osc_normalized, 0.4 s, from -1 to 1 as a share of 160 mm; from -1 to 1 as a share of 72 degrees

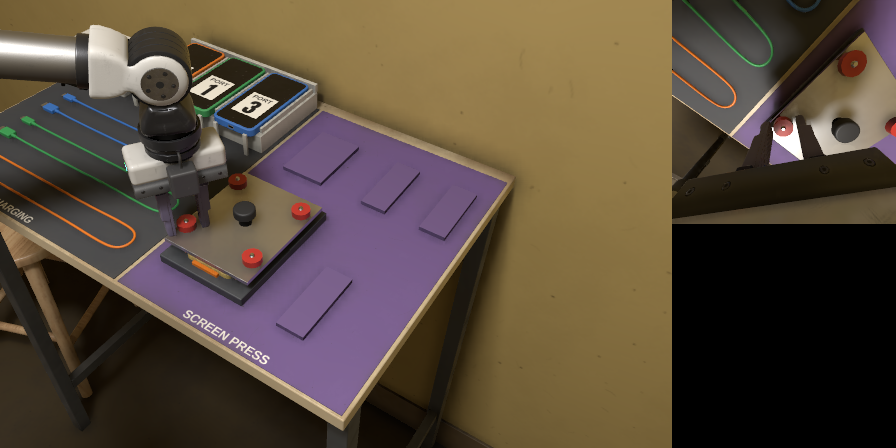R 652 83 901, 0 1 -100, 80 -60 0, 33. Base. Camera 217 -361 1471, 64 33 -69, 48 -88 3

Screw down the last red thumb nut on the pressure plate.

[0.002, 0.005, -0.002, -0.003, -0.005, 0.698, 0.40, 0.000, 0.000, 0.000]
